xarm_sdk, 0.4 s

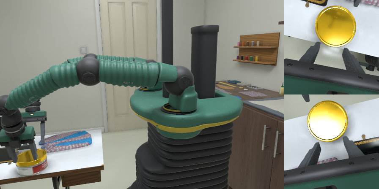R 659 -109 92, 1 34 -94, 100 0 1, 64. L 658 34 91, 0 -35 -94, -100 0 0, 64. Base. Camera 361 905 520, -22 -95 -23, -97 23 -3
right.set_servo_cartesian([658.7, -109.3, 92.1, 179.6, -20.2, 89.9])
right.set_gripper_position(493)
left.set_servo_cartesian([658.4, 34.0, 90.9, -179.8, -20.2, -90.0])
left.set_gripper_position(491)
base.move(0.0, 0.0, 0.0)

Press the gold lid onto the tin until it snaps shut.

right.set_servo_cartesian([659.4, -74.0, 98.0, 180.1, -20.0, 89.7])
right.set_gripper_position(460)
left.set_servo_cartesian([657.9, -1.0, 96.8, -179.9, -20.2, -90.1])
left.set_gripper_position(465)
base.move(0.0, -0.1, 0.0)
